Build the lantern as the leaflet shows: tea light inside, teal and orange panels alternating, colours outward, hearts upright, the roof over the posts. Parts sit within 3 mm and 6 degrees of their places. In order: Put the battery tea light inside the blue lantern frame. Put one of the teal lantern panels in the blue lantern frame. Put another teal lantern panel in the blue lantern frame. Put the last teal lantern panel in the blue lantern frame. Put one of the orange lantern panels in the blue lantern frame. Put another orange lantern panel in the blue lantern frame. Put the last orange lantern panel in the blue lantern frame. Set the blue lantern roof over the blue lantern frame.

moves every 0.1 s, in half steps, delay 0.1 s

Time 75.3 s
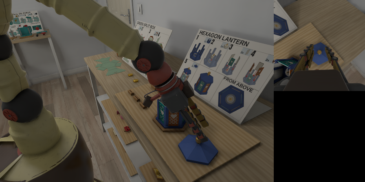C532 R540600348553584491484500401045e417486374

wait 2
R496504499
R496514499
R496524501
R499526503
R496524501
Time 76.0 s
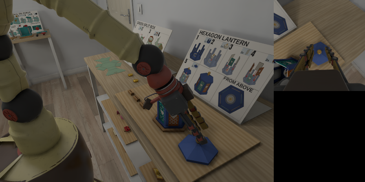C532 R540603348553585491484500401045e418487374

R496520501499502498465
hold
R496502501500500500500
R497496499
hold
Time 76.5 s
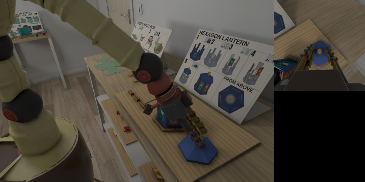C532 R540608349553584491483500401040e420488374

hold
hold
hold
hold
hold
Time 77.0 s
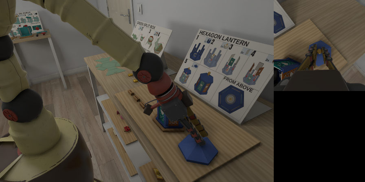C532 R540608348553584491484500401018e421488374

R496494501
R496480501
R498460501
R498428501500498500500
R498402501500494500500
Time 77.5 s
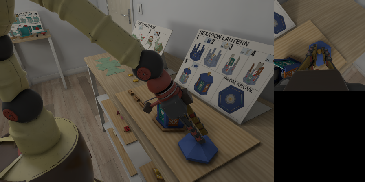C532 R540605349553584491484500401018e419487374

R495380504500490500500
R491376516500488500500
R480400552500488500500
R466438590500486500500
R455472618500484500500
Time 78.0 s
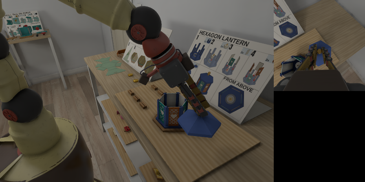C532 R539579353553584495491500400018e406482377

R450490624502484499500
R452500621502484499500
R458506608503486501500
R471518574503490501500
R484526540
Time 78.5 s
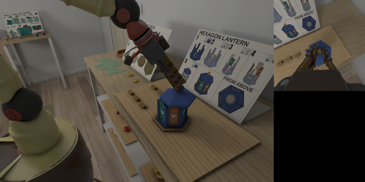C532 R528577381554584501503499400018e392481381

R494522513
R499508503
R497498499
hold
hold
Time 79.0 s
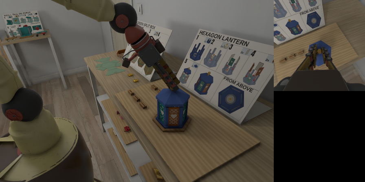C532 R526581386554584503506500400018e392481381

hold
R499502498500498500500
R499506498
R499510498498498501500
R497510499
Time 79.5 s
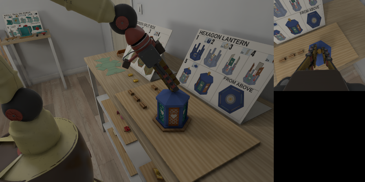C532 R526582386554584504506500400018e393481381

R497510499
R497508499
hold
hold
hold
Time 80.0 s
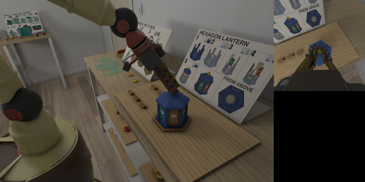C532 R526584386554584503507499400018e394482381

R498498501500500500518
hold
hold
hold
hold
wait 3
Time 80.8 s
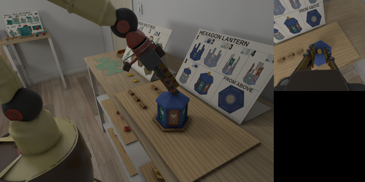C532 R526584386553584503507499400033e394482381

R495490498
R493478498
R482454498500500500540
R471428497500500500540
R459410498500500500540
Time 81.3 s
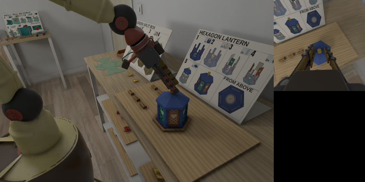C532 R525581386553585503507499400036e391481381

R452406496500500500540
R456418496500500500540
R470442498500500500540
R485468499501500502533
R494486500
